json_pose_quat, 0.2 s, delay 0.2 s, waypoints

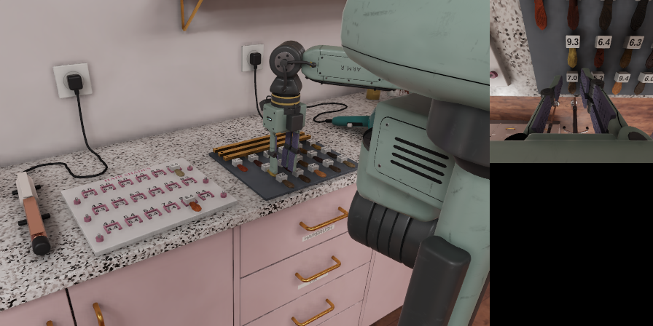R 630 -142 53, 0 1 -100, -5 -100 -1, 32. Base. Camera 0 416 476, 73 -52 -45, -58 -82 1
{"arm": {"position": [0.630, -0.142, 0.053], "rotation": [0.004, -1.000, 0.026, 0.000], "gripper": 0.032}, "base": [0.000, 0.000, 0.000]}

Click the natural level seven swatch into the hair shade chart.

{"arm": {"position": [0.629, -0.143, 0.049], "rotation": [0.003, -1.000, 0.027, 0.001]}, "base": [-0.001, 0.000, 0.000]}
